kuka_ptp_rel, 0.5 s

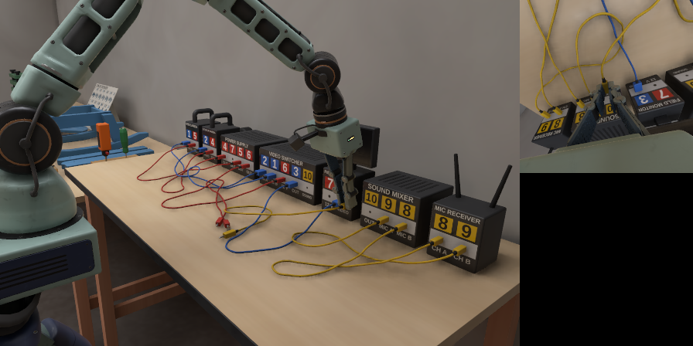R joints 4 35 -23 96 30 38 -39, 594 -200 95, 30 -3 -95, 10 100 0, 11. Torso joints 315. Base. Camera -70 -751 415, 59 75 -30, 79 -61 0

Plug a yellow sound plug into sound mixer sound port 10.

PTP_REL {A1 2.21, A2 6.57, A3 1.58, A4 -6.63, A5 2.32, A6 1.10, A7 -4.54}
GRIP(0.0)
SET_torso({t1 2.2})
